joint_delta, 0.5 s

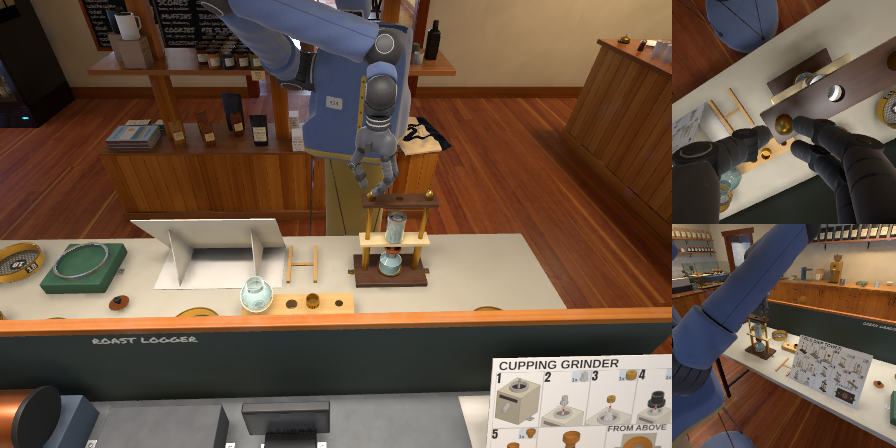R joints 128 5 -105 104 -70 34 119, 620 172 1169, 0 0 -100, 31 95 0, 22, tips 0 -26 176, 15 18 177, -15 19 177. Torso joints 672. Base. Camera 1481 268 1763, -74 -17 -65, -23 97 1

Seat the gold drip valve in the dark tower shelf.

R526515411456550528268528t500489501i500517500m500517500 B500500500
